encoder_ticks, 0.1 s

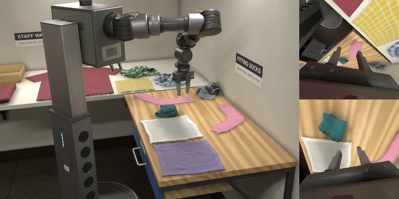R joints 95 49 -125 124 -62 -13 -96, 392 -332 940, -1 0 -100, 97 -24 -1, 47. L joints 74 57 -93 122 -56 1 56, 399 222 973, -5 -49 -87, 100 -9 0, 49. Torso joints 845. Base. Camera -990 -1459 1608, 66 66 -37, 70 -72 -3
3133,2607,628,3460,1344,1897,960,47,2892,2695,995,3437,1411,2057,2684,49,845,0,0,2048

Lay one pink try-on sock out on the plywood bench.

3128,2686,619,3427,1353,1901,822,44,2893,2695,995,3437,1411,2057,2685,49,844,0,0,2048
